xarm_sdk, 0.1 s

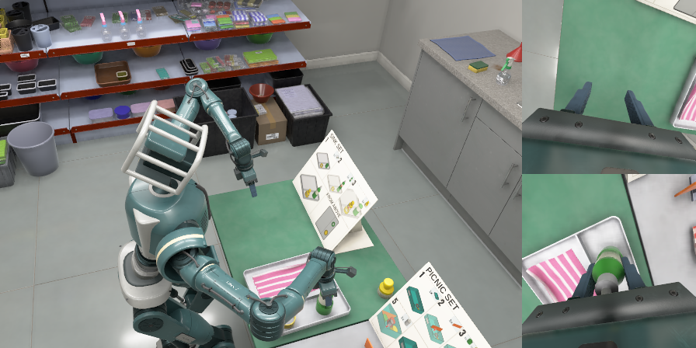R 473 -328 80, 18 -2 -98, -14 -99 0, 45. L 364 161 153, 21 -1 -98, 1 -100 1, 60. Base. Camera -42 -1071 1390, 25 70 -67, 95 -31 3
right.set_servo_cartesian([473.0, -328.4, 80.3, -179.9, -10.2, -8.2])
right.set_gripper_position(344)
left.set_servo_cartesian([364.0, 161.1, 152.5, 179.3, -12.2, 0.6])
left.set_gripper_position(466)
base.move(0.0, 0.0, 0.0)

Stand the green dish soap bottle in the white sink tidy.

right.set_servo_cartesian([473.0, -328.4, 79.3, -179.9, -10.2, -8.2])
right.set_gripper_position(576)
left.set_servo_cartesian([363.8, 161.0, 152.7, 179.3, -12.2, 0.6])
base.move(-0.1, 0.1, 0.0)
